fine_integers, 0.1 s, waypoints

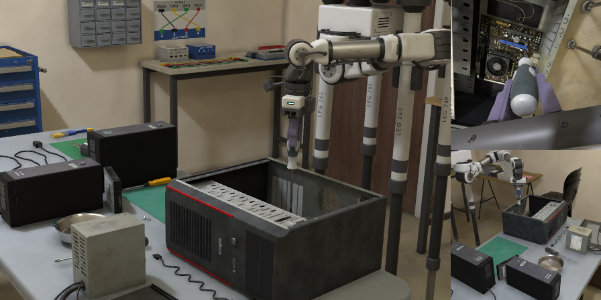R 601 153 279, 1 1 -100, -90 -44 -1, 31. Base. Camera 1837 1256 731, -64 -71 -28, -75 67 1
60054,15258,27901,-26560,16579,-40,3093,0,0,0

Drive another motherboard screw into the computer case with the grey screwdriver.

59898,16680,29225,-29008,11934,-125,2163,-8,48,-3
